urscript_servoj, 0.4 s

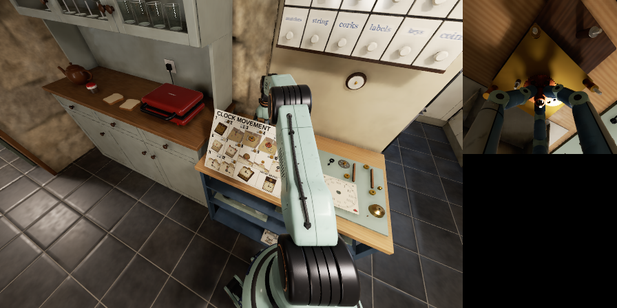R joints 41 57 52 5 65 109, 493 -449 904, 1 -2 -100, -88 -47 0, 12, tips 0 -14 146, 11 8 146, -13 8 146. Torso joints 281. Base. Camera 32 160 1529, 51 -42 -75, -64 -77 0
servoj([0.7194, 0.9978, 0.8997, 0.0845, 1.1283, 1.8987])
rq_move(233)
set_thumb([0.000, -0.014, 0.146])
set_index([0.011, 0.008, 0.146])
set_middle([-0.013, 0.008, 0.146])
set_torso([0.281])
set_base([0.000, 0.000, 0.0000])

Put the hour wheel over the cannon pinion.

servoj([0.7174, 1.0154, 0.8997, 0.0852, 1.1090, 1.8991])
rq_move(255)
set_thumb([-0.002, -0.005, 0.141])
set_index([-0.005, 0.000, 0.137])
set_middle([0.001, 0.002, 0.139])
set_base([0.000, 0.000, 0.0001])
